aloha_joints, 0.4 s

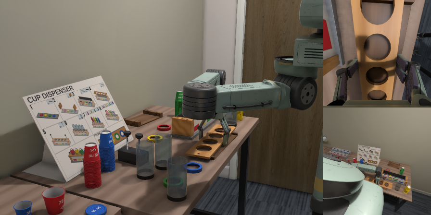R joints -58 91 89 143 88 90 5, 514 -72 19, 0 0 -100, -100 0 0, 89. Torso joints 617. Base. Camera 125 1189 507, 42 -87 -26, -90 -44 -1
[-1.004, 1.594, 1.548, 2.493, 1.540, 1.562, 0.081, 0.74, 0.617, 0.000, 0.000, 0.000]

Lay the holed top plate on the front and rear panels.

[-1.004, 1.630, 1.450, 2.485, 1.440, 1.594, 0.084, 0.66, 0.618, 0.000, 0.000, 0.000]
